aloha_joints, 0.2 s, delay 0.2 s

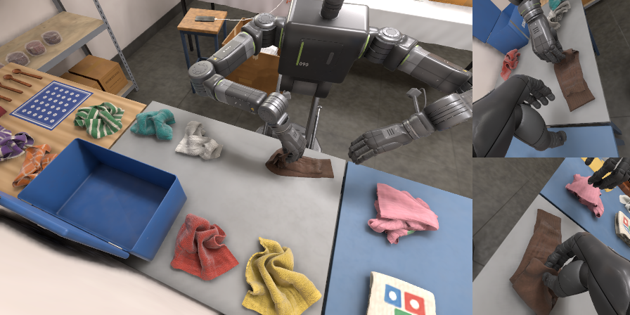R joints 88 34 -76 103 89 -69 -13, 472 -36 840, -2 -10 -99, 18 98 -10, 3, tips 15 39 123, 21 56 124, 4 57 125, -13 52 122, -28 54 109. L joints 95 58 -71 105 109 -73 -29, 478 190 927, 0 0 -100, -26 97 0, 55, tips 14 -12 125, 21 -82 125, 4 -82 126, -13 -82 122, -28 -85 109. Torso joints 181. Base. Camera 964 -108 1514, -53 -14 -84, -25 97 0
[1.654, 1.013, -1.236, 1.825, 1.900, -1.266, -0.507, 0.57, 0.014, -0.012, 0.125, 0.021, -0.082, 0.125, 0.004, -0.082, 0.126, -0.013, -0.082, 0.122, -0.028, -0.085, 0.109, 1.531, 0.588, -1.321, 1.791, 1.555, -1.209, -0.235, 0.03, 0.015, 0.039, 0.123, 0.021, 0.056, 0.124, 0.004, 0.057, 0.125, -0.013, 0.052, 0.122, -0.028, 0.054, 0.109, 0.181, 0.000, 0.000, 0.000]

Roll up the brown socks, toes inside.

[1.654, 1.013, -1.236, 1.825, 1.900, -1.266, -0.507, 0.58, 0.015, -0.011, 0.125, 0.021, -0.082, 0.125, 0.004, -0.082, 0.126, -0.012, -0.083, 0.122, -0.028, -0.085, 0.109, 1.523, 0.659, -1.299, 1.862, 1.527, -1.178, -0.142, 0.00, 0.016, 0.042, 0.122, 0.020, 0.053, 0.123, 0.004, 0.055, 0.124, -0.013, 0.052, 0.122, -0.028, 0.054, 0.109, 0.181, 0.000, 0.000, 0.000]
